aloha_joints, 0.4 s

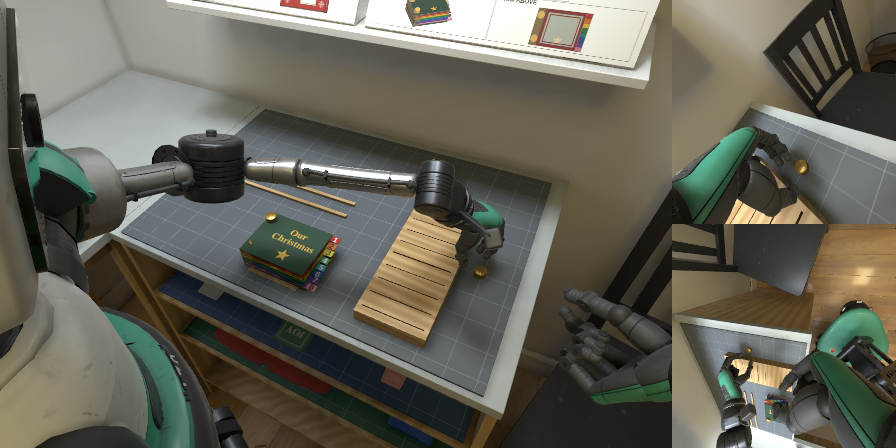R joints 60 66 -52 105 -69 67 -51, 500 -153 237, 18 97 -13, 1 -13 -99, 6, tips 15 32 124, 15 63 126, 7 44 74, -10 40 66, -21 39 60. L joints 67 24 -72 79 37 -65 52, 614 51 55, -1 -1 -100, -100 9 1, 31, tips 15 -24 124, 23 -70 125, 7 -70 125, -10 -40 66, -22 -39 60. Torso joints 284. Base. Camera 142 -237 667, 38 59 -71, 81 -59 -6
[1.170, 0.418, -1.260, 1.374, 0.642, -1.143, 0.903, 0.32, 0.015, -0.024, 0.124, 0.023, -0.070, 0.125, 0.007, -0.070, 0.125, -0.010, -0.040, 0.066, -0.022, -0.039, 0.060, 1.055, 1.152, -0.906, 1.826, -1.196, 1.169, -0.898, 0.06, 0.015, 0.032, 0.124, 0.015, 0.063, 0.126, 0.007, 0.044, 0.074, -0.010, 0.040, 0.066, -0.021, 0.039, 0.060, 0.284, 0.000, 0.000, 0.000]

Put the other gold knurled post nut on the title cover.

[1.198, 0.351, -1.294, 1.290, 0.620, -1.136, 0.941, 0.32, 0.015, -0.024, 0.124, 0.023, -0.069, 0.125, 0.007, -0.069, 0.125, -0.010, -0.040, 0.066, -0.021, -0.040, 0.060, 1.057, 1.153, -0.904, 1.826, -1.194, 1.170, -0.898, 0.07, 0.015, 0.032, 0.124, 0.015, 0.062, 0.125, 0.007, 0.044, 0.074, -0.010, 0.040, 0.065, -0.021, 0.039, 0.060, 0.283, 0.000, 0.000, 0.000]
